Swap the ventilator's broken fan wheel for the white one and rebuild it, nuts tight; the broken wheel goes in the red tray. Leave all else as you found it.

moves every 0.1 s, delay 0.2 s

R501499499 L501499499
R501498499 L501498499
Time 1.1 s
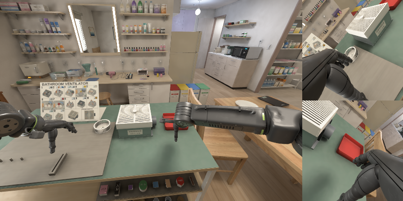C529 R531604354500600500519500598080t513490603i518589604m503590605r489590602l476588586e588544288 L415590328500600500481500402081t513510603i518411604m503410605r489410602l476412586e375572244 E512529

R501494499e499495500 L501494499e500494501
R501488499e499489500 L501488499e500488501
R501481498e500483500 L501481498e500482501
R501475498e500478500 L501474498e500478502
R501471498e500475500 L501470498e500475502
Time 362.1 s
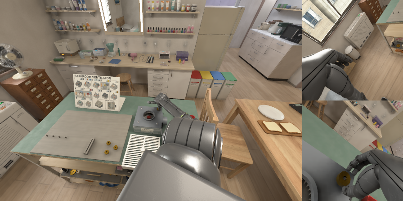C542 R517664409500600500522500598035t510513605i522562605m506560605r492536549l482534544e551612322 L380586174500600500589500455081t513510603i518411604m503410605r489410602l476412586e449567111 E438542

R481500499t505506500r500499504l500500501
R485499491t506508500
R490500483t503507499
R495500480t500503500r500500501l501500501
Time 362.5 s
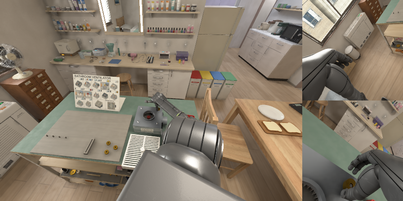C542 R512664410501600500522500598039t512511605i520562605m505562605r492534553l481533547e547612324 L380586174500600500589500455081t513510603i518411604m503410605r489410602l476412586e449567111 E438542

R505499483t498500500l501500501
R516499488l500500501
R523500491l500500501
R527500492m499494499l500500501
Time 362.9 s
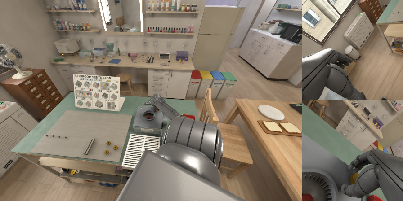C542 R509664404500600501522499598033t514517604i520562605m505564606r492534555l482533548e549614320 L380586174500600500589500455081t513510603i518411604m503410605r489410602l476412586e450567111 E438542

R522500499i499499500m499492498
R516500507i498495500m500494499l500500501
R509500516i498493499m500499500
R503500520m500501500
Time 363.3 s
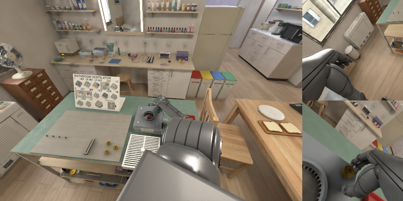C542 R516664402500600501522499598036t513516604i522567606m505562605r492534555l482533549e554614317 L380586174500600500589500454081t513510603i518411604m503410605r489410602l476412586e450567111 E438542

R494500517i500499500m500502500
R486500511i500501500e488497512
R481499507
R479499505t504503500i500501500
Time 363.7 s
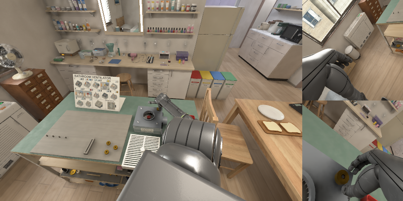C542 R518665408500600500522500598032t512516604i520561605m505562605r492534555l482533550e552612321 L380586174500600500589500455081t513510603i518411604m503410605r489410602l476412586e449567111 E438542

R481499499t508506500
R484499491t509509500
R490500484t506509499
R495500480t500502500
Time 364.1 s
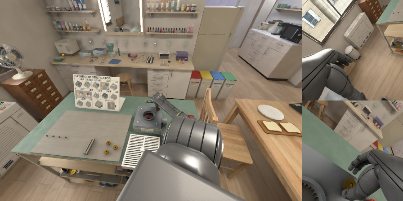C542 R511665410501600500522499598036t512514605i520562605m505562605r492534555l482533550e547613324 L380586174500600500589500455081t513510603i518411604m503410605r489410602l476412586e449567112 E438542

R506499483t498499500
R516499488
R524500491m500498500
R526500492t499499500m499494499
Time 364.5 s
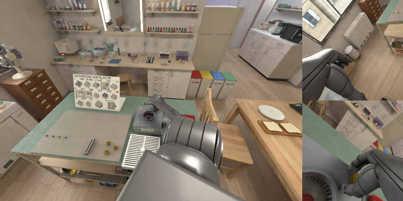C542 R509665404501600501522499598032t514518604i520562605m506564605r492534555l482533550e549614320 L380586174500600500589500455081t513510603i518411604m503410605r489410602l476412586e450567111 E438542

R522500499m499492499
R514500507i499494500m499494499
R500500511i499492499m500499500
R488499510m500501500
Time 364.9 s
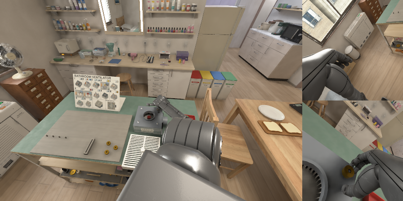C542 R516665402500600501522499598035t513517604i521568606m505562605r492534555l482533550e555614317 L380586174500600500589500454081t513510603i518411604m503410605r489410602l476412586e450567111 E438542

R486500506i500499500
Ri500502500
hold
R501499500i500501500
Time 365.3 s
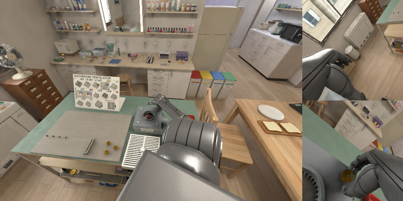C542 R514665406500600500522500598031t513517604i520560605m505562605r492534555l482533550e551613320 L380586174500600500589500455081t513510603i518411604m503410605r489410602l476412586e449567111 E438542

hold
hold
R505500505500500501500
R507500510
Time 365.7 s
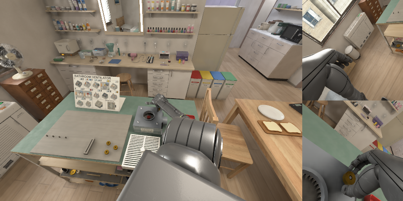C542 R514665406501600500522500598032t512517604i520562605m505562605r492534555l482533550e551613320 L380586174500600500589500455081t513510603i518411604m503410605r489410602l476412586e449567111 E438542

R499499513
R488499511e488496513
R483499502
R484499492t503508500
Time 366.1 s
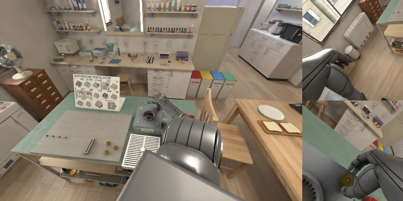C542 R515665409500600500522500598037t512512605i520562605m505562605r492534555l482533550e550613322 L380586174500600500589500454081t513510603i518411604m503410605r489410602l476412586e450567111 E438542

R489500484t503508500
R494500480t501503500
R505500483t500499500
R516499488
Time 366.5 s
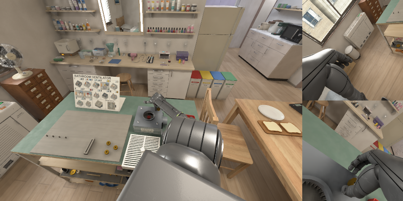C542 R510665407500600500522500598032t513517604i520562605m505562605r492534555l482533550e548613322 L380586174500600500589500455081t513510603i518411604m503410605r489410602l476412586e450567111 E438542

R524500491
R527500492m499494499
R522500499m499492499
R516500507i498494500m499494499
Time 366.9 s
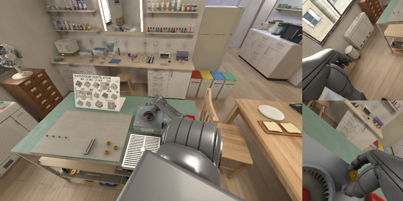C542 R514665403500600501522499598037t513516604i521565605m506567606r492534555l482533550e554613317 L380586174500600500589500455081t513510603i518411604m503410605r489410602l476412586e450567111 E438542

R509499516i498493500m500499500
R502499520m500501500
R494500516i501500500
R486500511i500501500
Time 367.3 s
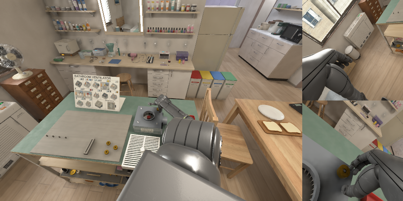C542 R518665405499600500522500598032t513516604i520562605m505560605r492534555l482533550e554613319 L380586174500600500589500455081t513510603i518411604m503410605r489410602l476412586e449567111 E438542

R482500507i500501500m500501500
R479499505
R481499499t507505500
R484500491t508508500
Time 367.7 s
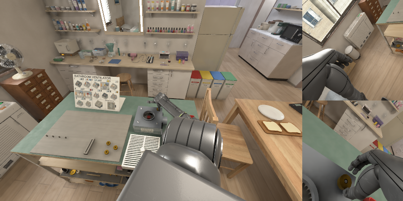C542 R514665409500600500522500598038t507511604i520562605m505562605r492534555l482533550e548612323 L380586174500600500589500455081t513510603i518411604m503410605r489410602l476412586e449567111 E438542

R490500484t506509500
R495500480t501502500e508504490
R506499483t499499500
R516499488t498498500
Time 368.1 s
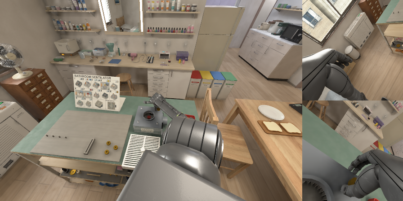C542 R510665407500600500522500598032t514517604i520562605m505562605r492534555l482533550e548613322 L380586174500600500589500455081t513510603i518411604m503410605r489410602l476412586e450567111 E438542

R524500491
R526501492m499493499
R522501499m499492499
R516500507i499494499m499494499
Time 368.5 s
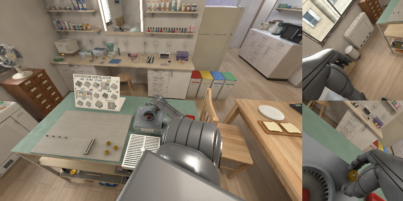C542 R513665403500600501522499598036t513517604i520564606m506568606r492534555l482533550e553613318 L380586174500600500589500455081t513510603i518411604m503410605r489410602l476412586e450567111 E438542

R509499516i499492499m500499500
R502499520i500497499m500501500
R494500517
R486499512i500501500
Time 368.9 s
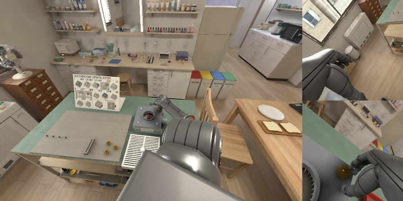C542 R518665405499600500522500598031t513517604i520562605m505560605r492534555l482533550e554612319 L380586174500600500589500455081t513510603i518411604m503410605r489410602l476412586e449567111 E438542

R481499507m500501500
R479499505
R481499499t507505500
R484500491t508509500
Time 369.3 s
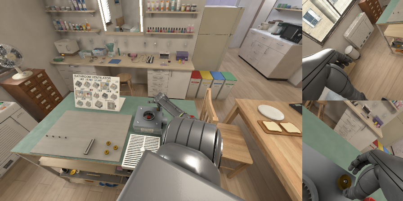C542 R515665409500600500522500598037t507512604i520561605m505562605r492534555l482533550e550612323 L380586174500600500589500455081t513510603i518411604m503410605r489410602l476412586e449567111 E438542

R490501484t506509499
R495500480t501502500
R506499483t498499500e513501490
R516499488
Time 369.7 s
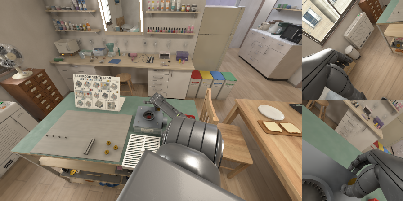C542 R510665407500600500522500598031t514518604i520561605m505562605r492534555l482533550e548613322 L380586174500600500589500455081t513510603i518411604m503410605r489410602l476412586e450567111 E438542

R524500491
R526500492m499494499
R522500498499501500500m499492499
R514500506
